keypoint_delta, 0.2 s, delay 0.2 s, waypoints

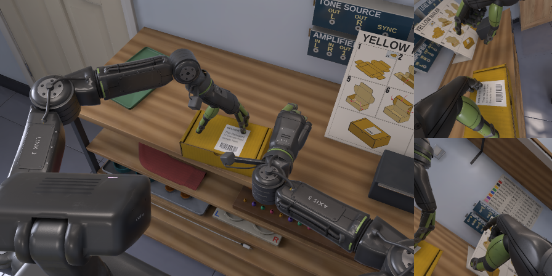R 157 757 673, 30 67 68, 27 -75 61, 47, tips 15 4 124, 15 89 126, 7 44 74, -10 40 66, -21 39 59. L -7 835 735, -12 99 -7, -99 -13 -9, 96, tips 15 13 123, 21 -106 124, 4 -106 126, -13 -107 122, -28 -104 102. Base. Camera 1704, -4 76 65, 100 6 0

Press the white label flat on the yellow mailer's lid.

R500500499500496504498503499t500501500i500500500m500500500r500500499l501500498 L499509498501500502501499504t500500500i500500500m500500499r500499500l500501501 B500500500
